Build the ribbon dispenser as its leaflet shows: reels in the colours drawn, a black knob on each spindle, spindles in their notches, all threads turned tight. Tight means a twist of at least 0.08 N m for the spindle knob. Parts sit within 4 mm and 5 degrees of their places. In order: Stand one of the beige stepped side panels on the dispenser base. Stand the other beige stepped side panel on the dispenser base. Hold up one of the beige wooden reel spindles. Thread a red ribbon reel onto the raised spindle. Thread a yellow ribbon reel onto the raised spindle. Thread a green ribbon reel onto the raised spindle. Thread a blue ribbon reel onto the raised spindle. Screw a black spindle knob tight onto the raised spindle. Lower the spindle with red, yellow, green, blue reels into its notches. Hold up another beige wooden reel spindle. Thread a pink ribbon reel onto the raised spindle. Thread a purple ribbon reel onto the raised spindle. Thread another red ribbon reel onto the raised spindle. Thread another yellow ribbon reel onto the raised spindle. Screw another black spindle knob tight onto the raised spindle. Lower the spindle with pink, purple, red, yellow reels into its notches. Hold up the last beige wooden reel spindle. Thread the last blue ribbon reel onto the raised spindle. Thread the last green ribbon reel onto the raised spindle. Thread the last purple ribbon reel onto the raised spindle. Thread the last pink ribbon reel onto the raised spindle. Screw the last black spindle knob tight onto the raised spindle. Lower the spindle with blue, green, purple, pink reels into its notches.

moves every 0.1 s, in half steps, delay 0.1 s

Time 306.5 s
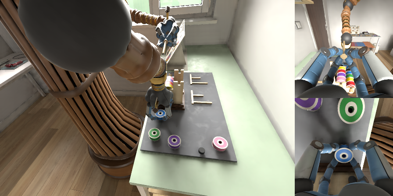C541 R501634373500600500444500583052t500467679i534500679m500539679r463500678e479504291 L515563429482502402430429511016t500517678i518500679m500482678r482500679e447545561

R500416498512504502500
R502416498525508507500
R501422496538512509500
R503432496544516510500
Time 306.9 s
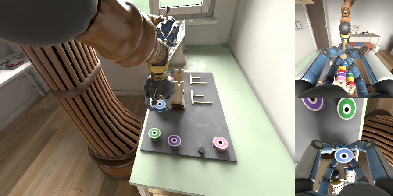C541 R501617373497598517449484585052t500467679i534500679m500538679r463500678e471490280 L515563429483502402430429511016t500517678i518500679m500482678r482500679e446545561

R503442496544516510500
R506446497543516508500
R506448497545518508500e423488464
R506448497546518510500e405518468
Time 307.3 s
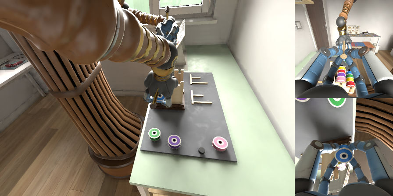C541 R502604373494588548462454580052t500467679i534500679m500538679r463500678e457482270 L515563428483502402430429511016t500517678i518500679m500482678r482500679e447545561

R505448495544516510500
R504448497545516508500
R504448499545518508500
R504448499545518508500
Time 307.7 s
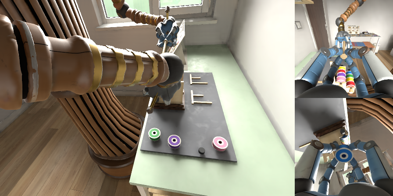C541 R503592373497567574475428565052t500467679i534500679m500538679r463500678e433493267 L515563428482502402430429511016t500517678i518500679m500482678r482500679e447545562

R504450501545516508500e414576521
R504450501546516510500e427572528
R504450501546516510500e434570533
R504450499545516508500e438570536
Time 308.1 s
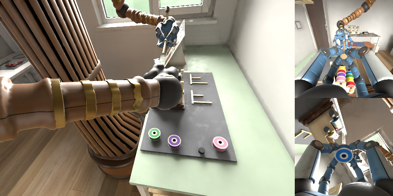C541 R504580374503540592488409540052t500467679i534500679m500538679r463500678e415508272 L515563428483502402430429511016t500517678i518500679m500482678r482500679e447545561

R504450501543516508500e443566540
R503450504543516508500e449564543
R503452510543516508500e455560544
R506462528537514507500e471554540
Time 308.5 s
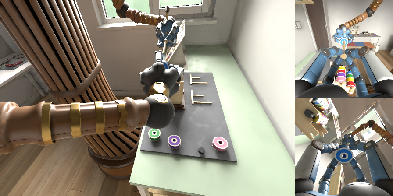C541 R505568374513510599497401510052t500467679i534500679m500538679r463500678e403521280 L515563428482502402430429511016t500517678i518500679m500482678r482500679e447545561

R508472543527510505500
R508484545
R505494538
R501498522
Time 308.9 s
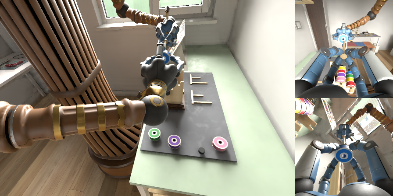C541 R508564383517498598499400498052t500467679i534500679m500538679r463500678e402527285 L515563428483502402430429511016t500517678i518500679m500482678r482500679e447545561

hold
hold
R494504501502502500500
R490508503504504499500i482501493m499481492
